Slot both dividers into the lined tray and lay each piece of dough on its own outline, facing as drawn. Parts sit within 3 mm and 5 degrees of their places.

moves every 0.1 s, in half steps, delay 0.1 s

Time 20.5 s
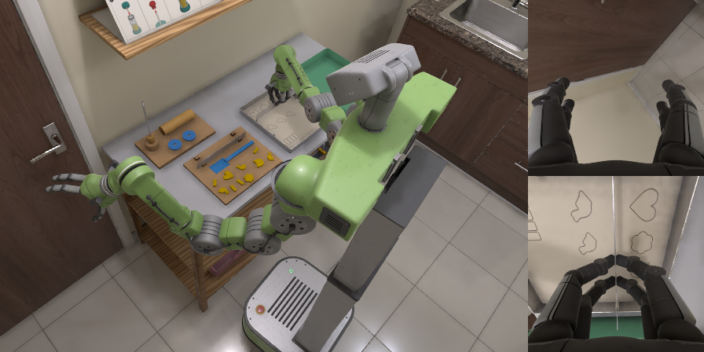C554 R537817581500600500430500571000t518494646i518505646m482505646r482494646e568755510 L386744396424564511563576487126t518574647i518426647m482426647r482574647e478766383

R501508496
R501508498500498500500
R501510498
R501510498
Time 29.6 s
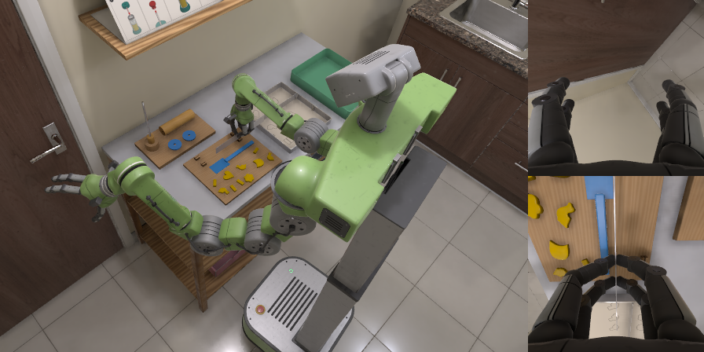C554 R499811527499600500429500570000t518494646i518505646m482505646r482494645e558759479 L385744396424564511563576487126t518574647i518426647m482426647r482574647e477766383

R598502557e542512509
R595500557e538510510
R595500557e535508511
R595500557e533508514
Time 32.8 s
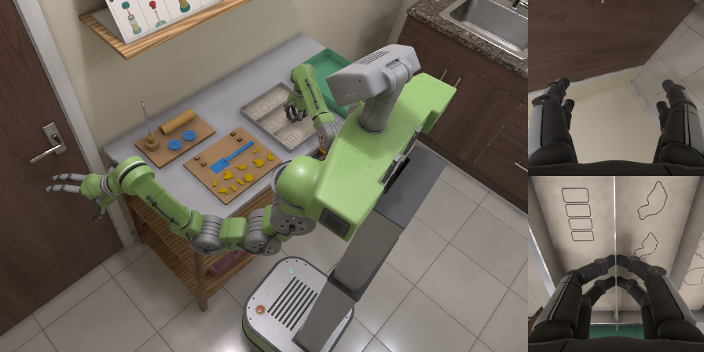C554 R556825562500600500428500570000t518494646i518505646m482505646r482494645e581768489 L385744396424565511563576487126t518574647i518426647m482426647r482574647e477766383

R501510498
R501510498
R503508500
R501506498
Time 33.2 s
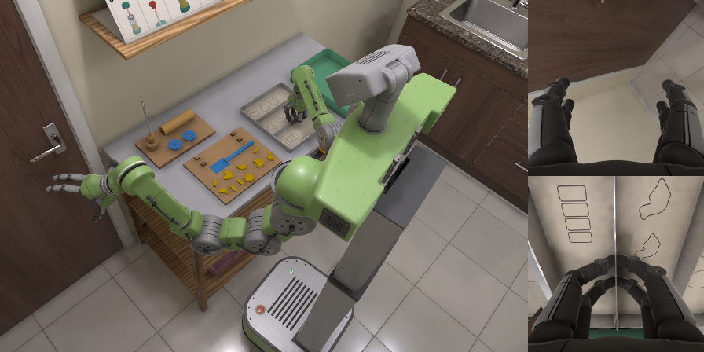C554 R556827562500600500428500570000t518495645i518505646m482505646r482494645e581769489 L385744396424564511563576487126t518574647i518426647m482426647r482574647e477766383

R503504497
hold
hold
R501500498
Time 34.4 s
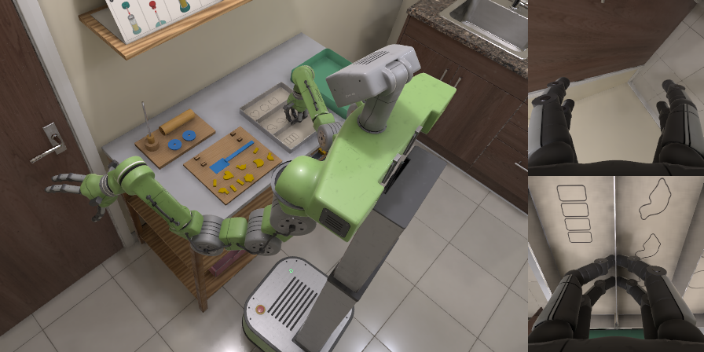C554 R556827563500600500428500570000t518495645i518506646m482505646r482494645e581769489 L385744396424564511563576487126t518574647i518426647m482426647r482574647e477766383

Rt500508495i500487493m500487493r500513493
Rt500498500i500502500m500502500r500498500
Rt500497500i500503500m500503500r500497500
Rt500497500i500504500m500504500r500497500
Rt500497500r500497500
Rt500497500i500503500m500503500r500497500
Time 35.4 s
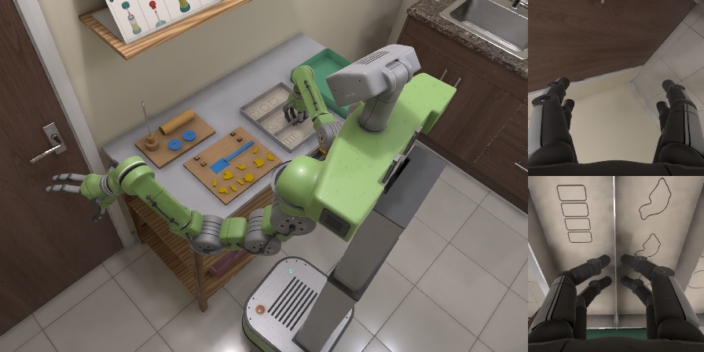C554 R556827563500600500428500570015t518484646i518515647m482516647r482485646e581769489 L385744396424564511563576487126t518574647i518426647m482426647r482574647e477766383

R501490498
R501474498
R503460497497492500500
R501452496495482503500
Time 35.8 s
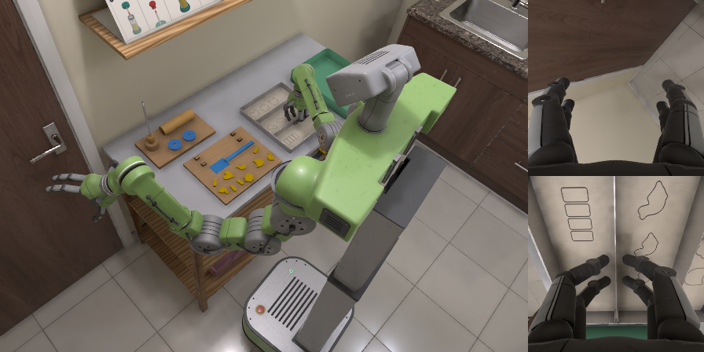C554 R556824562500600500428500569017t518483646i518517647m482517647r482484647e581768489 L385744396424564511563576487126t518574647i518426647m482426647r482574647e477766383

R495456491493472505500
R487462481493466505500
R479472472491462505500
R475480467491462505500
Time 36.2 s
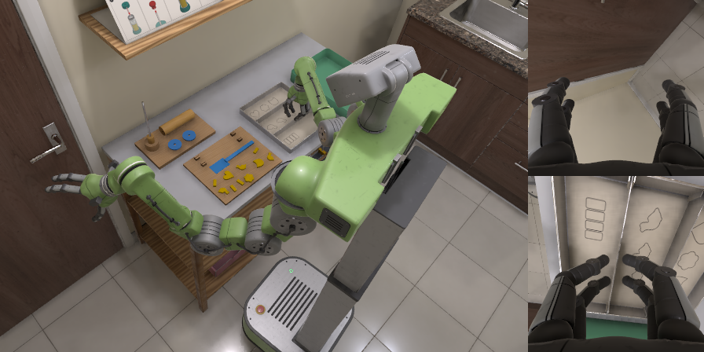C554 R554815560497600496415500553018t518483646i518517647m482517647r482484647e580764490 L386744396424564511563576487126t518574647i518426647m482426647r482574647e477766383

R472488464491462505500
R471494463490462502500
R471496463490462502500
R472498464490462502500
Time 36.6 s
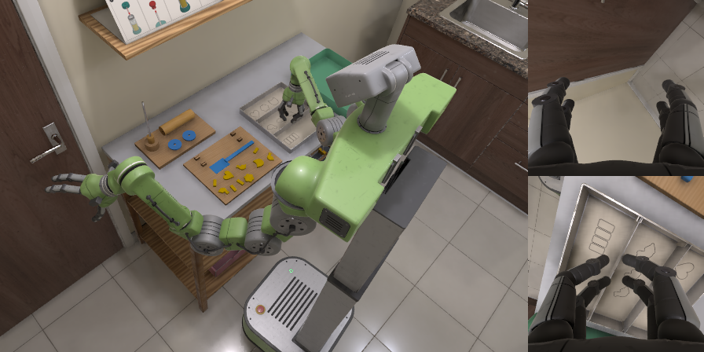C554 R548813552497599488404500528018t518483646i518517647m482517647r482484647e579762489 L385744396424564511563576487126t518574647i518426647m482426647r482574647e477766383

R472500464490462502500
R472500462489462501500e486482499 Le499502502
R472498462489462501500e484474497 Le499502502
R471498463490462500500e483474499 Le499502502
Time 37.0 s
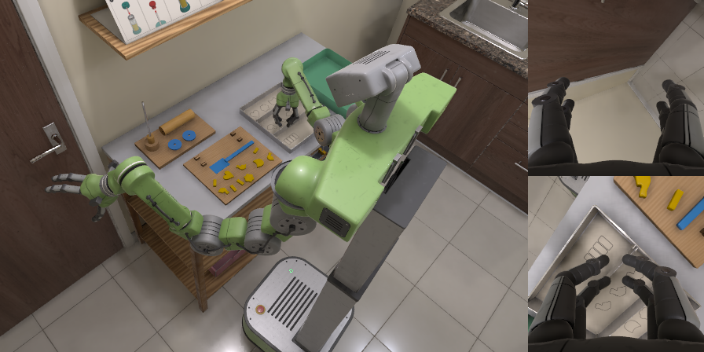C554 R542813545500598481400500500018t518483646i518517647m482517647r482484647e576760488 L385744396424564511563576487126t518574647i518426647m482426647r482574647e477766383

R471500463490464500500
R471500463490464500500
R471500463491462498500
R471498463491462498500
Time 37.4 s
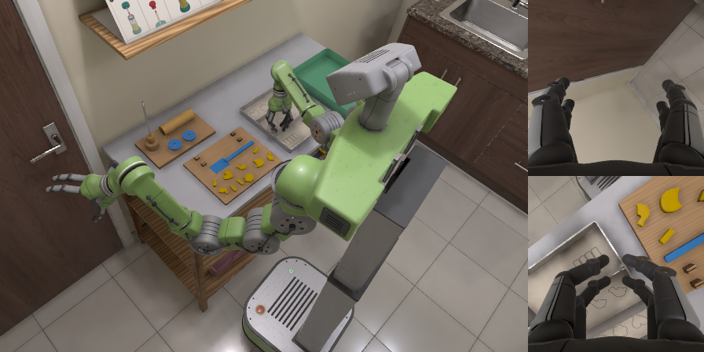C554 R536813537507597475404500474018t518483646i518517647m482517647r482484647e572756487 L385744396424565511563576487126t518574647i518426647m482426647r482574647e477766383

R471498463490462497500
R471498463490462497500
R471498463491462495500
R471498463493464496500
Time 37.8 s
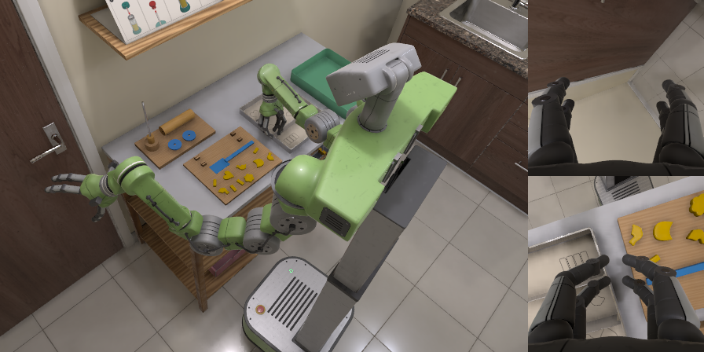C554 R529813529517594472415500448018t518483646i518517647m482517647r482484647e567754486 L385744396424565511563576487126t518574647i518426647m482426647r482574647e477766383

R472500462494464495500
R472500462492462494500
R471498463492462494500
R471498463492462494500
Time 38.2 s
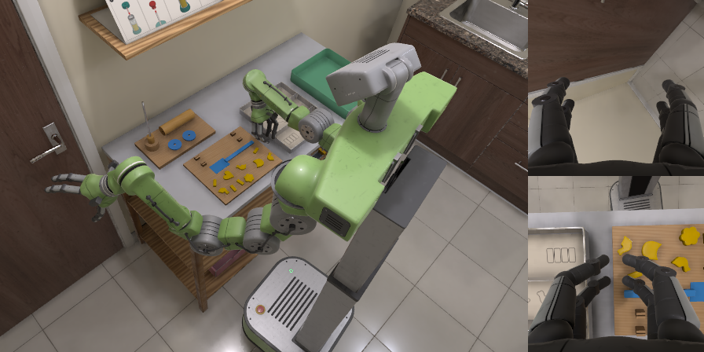C554 R523813522529592473432500427018t518483646i518517647m482517647r482484647e562752485 L385744396424565511563576487126t518574647i518426647m482426647r482574647e477766383

R470500460495462493500
R470502460495462493500
R472502462496464492500
R472502462496464492500
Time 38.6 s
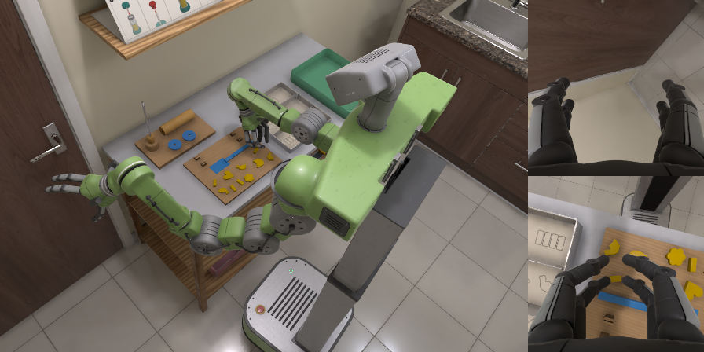C554 R517813514540589479454499411018t518483646i518517647m482517647r482484647e555750482 L385744396424565511563576487126t518574647i518426647m482426647r482574647e477766383

R472504462496462492500
R472506462496462492500
R472506462496462492500
R472508462499462492500
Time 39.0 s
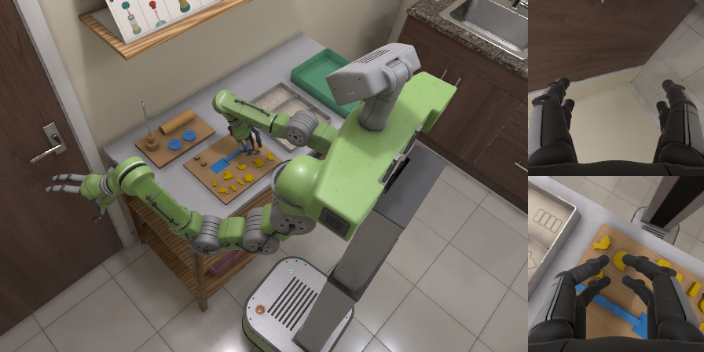C554 R511814506550586489480499402018t518483646i518517647m482517647r482484647e548749478 L385744396424565511563576487126t518574647i518426647m482426647r482574647e477766383

R475510464501464493500
R478510467501468493500
R480508471499472494500
R486508476499476494500
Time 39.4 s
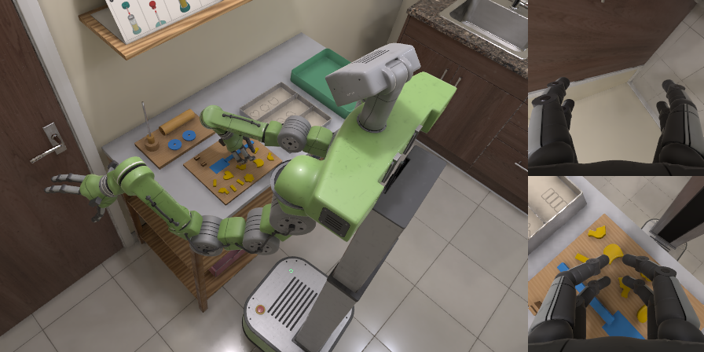C554 R505816499557582503505500400018t518483646i518517647m482517647r482484647e542751473 L385744396424565511563576487126t518574647i518426647m482426647r482574647e477766383

R490506481500480497500
R493504486500486497500
R496502492501492498500
hold
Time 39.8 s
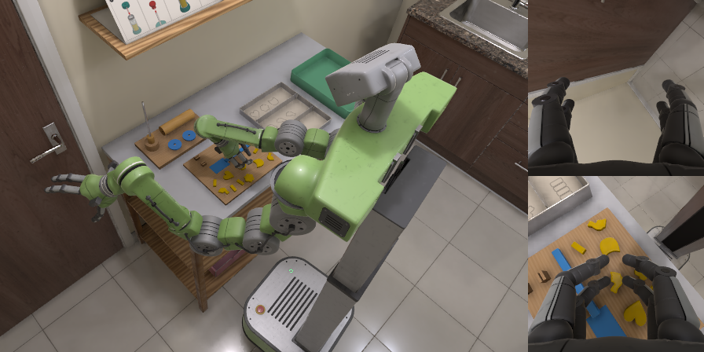C554 R502817496558581510518499402018t518483646i518517647m482517647r482484647e539752469 L385744396424565511563576487126t518574647i518426647m482426647r482574647e477766383

R503498500
R503498500499500502500
hold
hold
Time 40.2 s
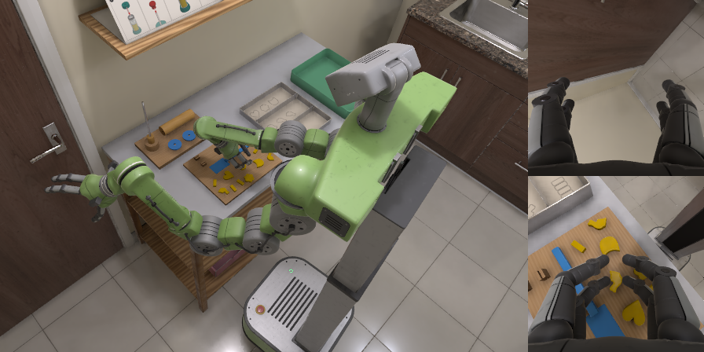C554 R502818496558581511519499402018t518483646i518517647m482517647r482484647e539752468 L385744396424565511563576487126t518574647i518426647m482426647r482574647e477766383

R504504501
R504514501
R504522501e499512502
R504522501e499512502
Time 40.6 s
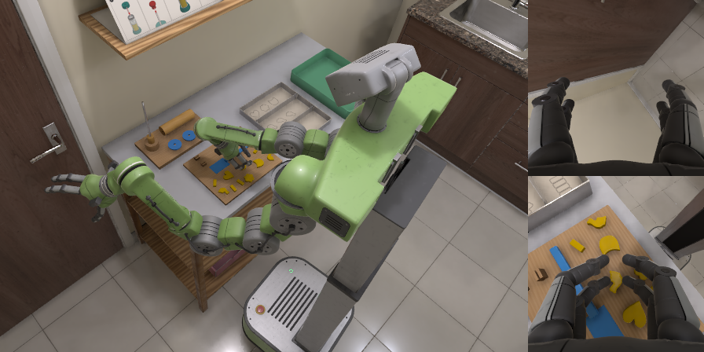C554 R502820496558581510519499402018t518483646i518517647m482517647r482484647e539754469 L385744396424565511563576487126t518574647i518426647m482426647r482574647e477766383

R504518501e499510502
R504514501e499508502
R503506500e496504502 Le504494501
Re497504500
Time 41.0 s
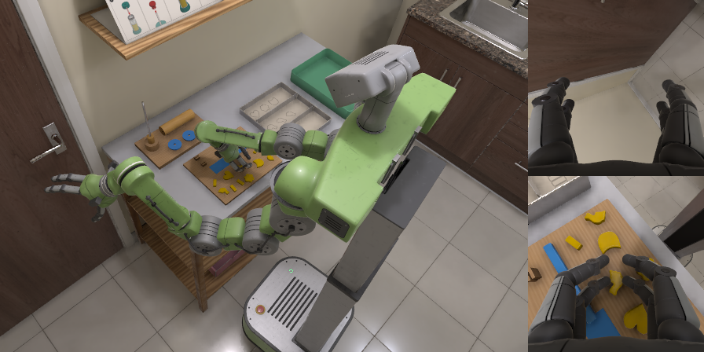C554 R502823496558581510519499402018t518483646i518517647m482517647r482484647e539756469 L385744396424564511563576487126t518574647i518426647m482426647r482574647e477766383

hold
hold
hold
R504500501
R504502501500500503500
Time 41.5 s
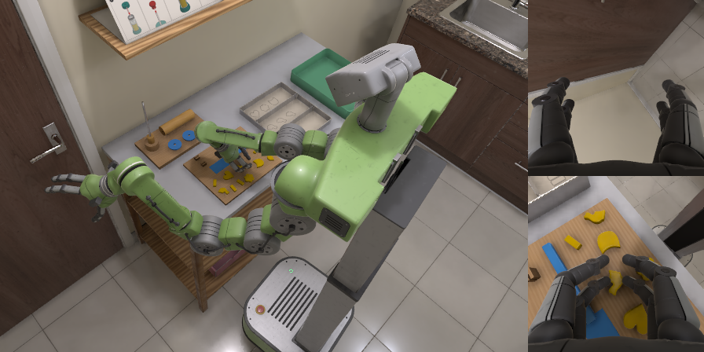C554 R502823496558581510519499402018t518483646i518517647m482517647r482484647e539756469 L385744396424565511563576487126t518574647i518426647m482426647r482574647e477766383

hold
hold
hold
hold
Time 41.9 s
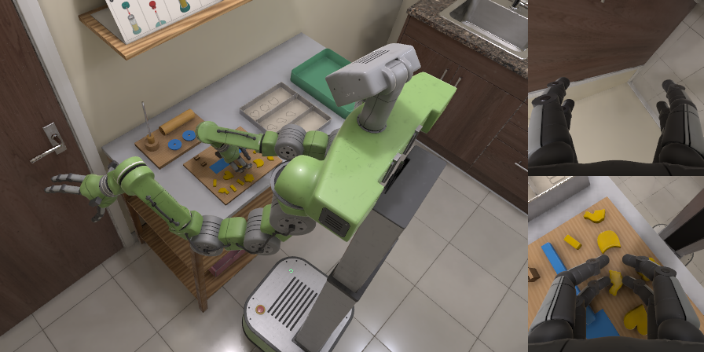C554 R502824496557581511519500402018t518483646i518517647m482517647r482484647e540757469 L385744396424565511563576487126t518574647i518426647m482426647r482574647e477766383

R503498500m500497501r500503501
hold
Rm500497500
Rm500495499r500505499
Rm500495499
Rr500504499
Rm500495499r500505499
Rm500494498
Rm500493497r500506498
Rr500507497
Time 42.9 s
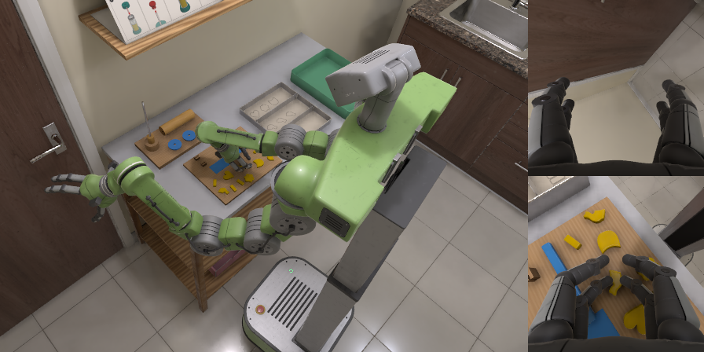C554 R502824496557581511519500402018t518483646i518517647m482513648r482487648e540757469 L385744396424565511563576487126t518574647i518426647m482426647r482574647e477766383

hold
hold
R503492500
R503482500
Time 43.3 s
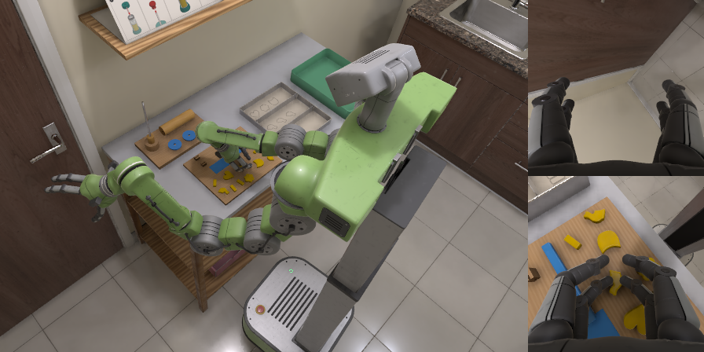C554 R502824496557581511519500402018t518483646i518517647m482513647r482487647e540757469 L385744396424565511563576487126t518574647i518426647m482426647r482574647e477766383

R504466501
R505458504500502500500
R506464508500514500500
R508474512500526503500
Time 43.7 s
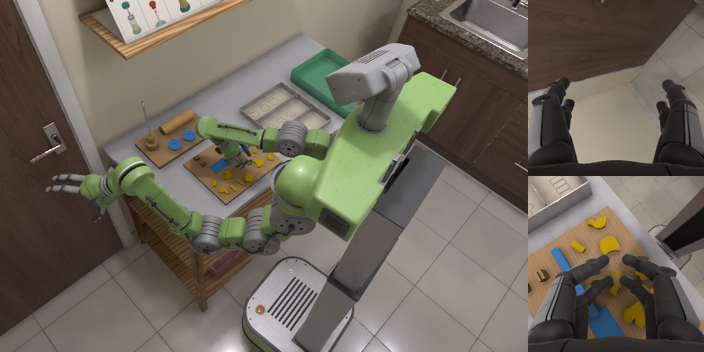C554 R503817496557582510517500401018t518483646i518517647m482513647r482488647e540753469 L385744396424565511563576487126t518574647i518426647m482426647r482574647e477766383

R509480515499534504500
R509484520499538504500
R511486522499540504500e500486531
R512490523502538504500e506498531
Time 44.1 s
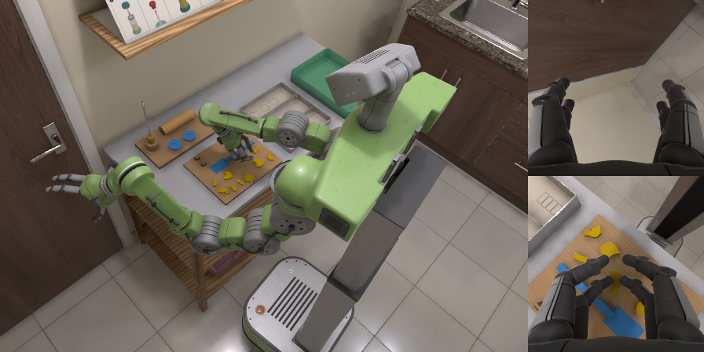C554 R504814499555583495492500400018t518483646i518517647m482513647r482488647e540746473 L385744396424565511563576487126t518574647i518426647m482426647r482574647e477766383

R514492524502538504500
R514492524502538504500
R514494524502538504500
R514496524502538504500
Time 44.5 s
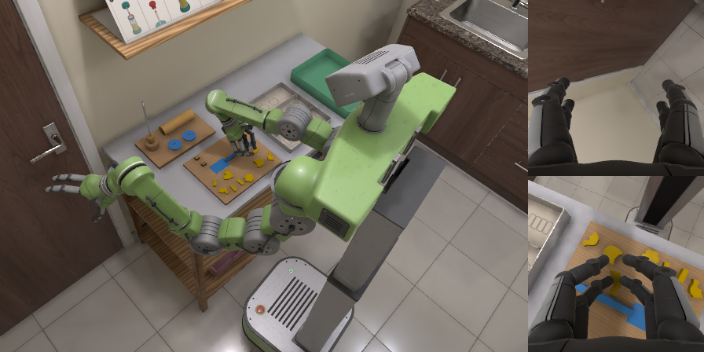C554 R506812504550585482465500406018t518483646i518517647m482512647r482488647e542744479 L385744396424565511563576487126t518574647i518426647m482426647r482574647e477766383

R515498523500538503500e515504525
R515500523500538503500e517510524
R514500524502538504500e518508522
R514498524503538503500e519510521 Le499498502
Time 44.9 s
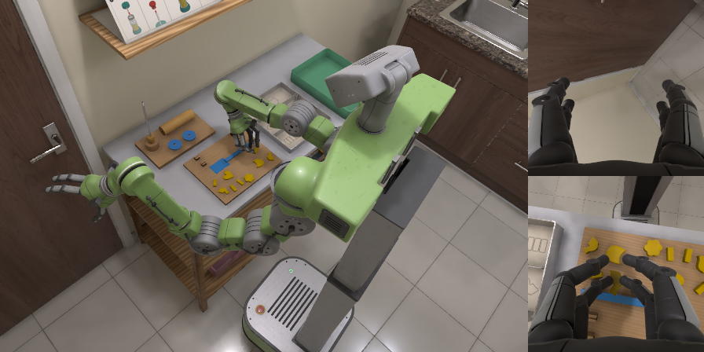C554 R508812508541586470441500419018t518483646i518517647m482512647r482488647e545744484 L385744396424565511563576487126t518574647i518426647m482426647r482574647e477766383

R515500523503538503500e519510521
R515502523502540501500e520508519
R514500524502540501500e520504519
R515500523502538501500e520510516 Le499498502
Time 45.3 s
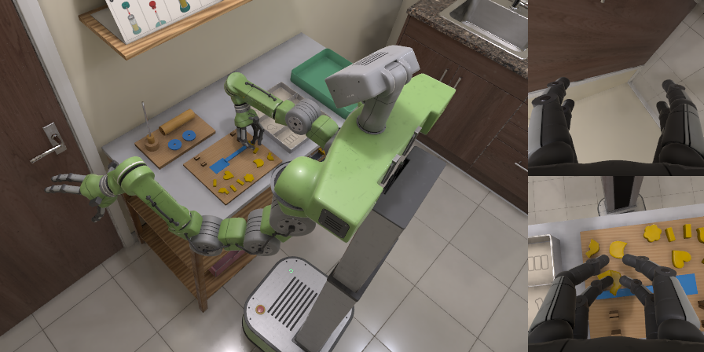C554 R510812513530587461420500439018t518483646i518517647m482512647r482488647e550746488 L385744396424565511563576487126t518574647i518426647m482426647r482574647e477766383

R514500521502538501500e521512515
R514500521502538501500e521510515
R515500523502538501500e523506513
R515500523502538501500e521504512
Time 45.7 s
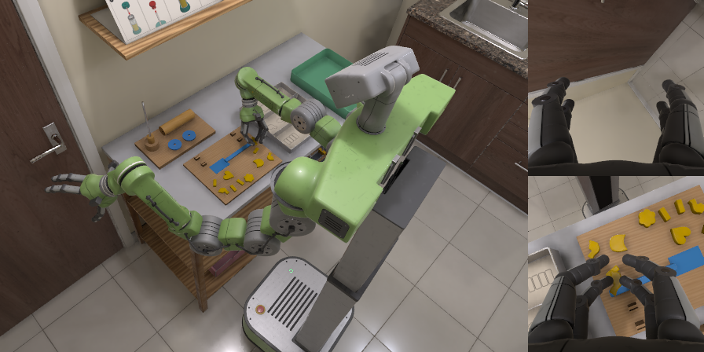C554 R512813518518588455407500464018t518483646i518517647m482512647r482488647e554748491 L385744396424565511563576487126t518574647i518426647m482426647r482574647e477766383

R514500521500538500500e521504512
R514500521500538500500e521506509
R515500523500538500500e522506508
R515500523500540500500e523506506
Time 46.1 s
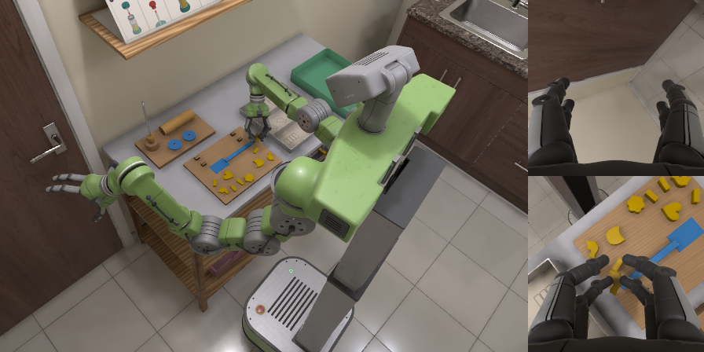C554 R514813523505588452400500491018t518483646i518517647m482512647r482488647e559748493 L385744396424565511563576487126t518574647i518426647m482426647r482574647e477766383

R514502521500540500500e522506505
R514500521499538502500e522506505
R515500520499538502500e522506502
R514500521499538502500e523508501
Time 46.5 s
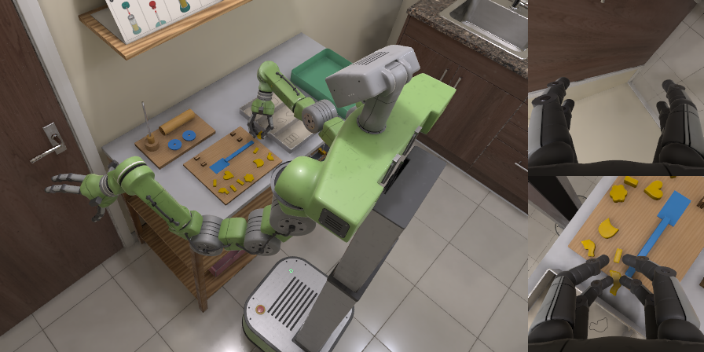C554 R516813527491587452402500519018t518483646i518517647m482512647r482488647e564750493 L385744396424564511563576487126t518574647i518426647m482426647r482574647e477766383

R514502521497538500500e521508499
R515500520497538500500e523508498
R513500519499538502500e522508495
R512500520499538502500e522510492
